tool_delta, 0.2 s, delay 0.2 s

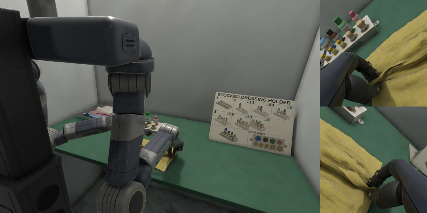R 73 526 687, 2 100 5, 33 -6 94, 0, tips 15 42 123, 24 53 126, 6 58 123, -10 43 56, -22 41 51. L -126 527 757, 2 100 5, -33 5 -94, 2, tips 17 -39 123, 23 -56 125, 7 -55 124, -10 -43 56, -22 -42 51. Base. Camera 541, 1 36 93, 100 -3 0

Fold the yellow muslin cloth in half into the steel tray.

R501500496499500500501t501508497i498492497m500497499r500500500l501500501 L499500496501500500498t500493498i499504499m499504499r500500500l500500500 B500500500
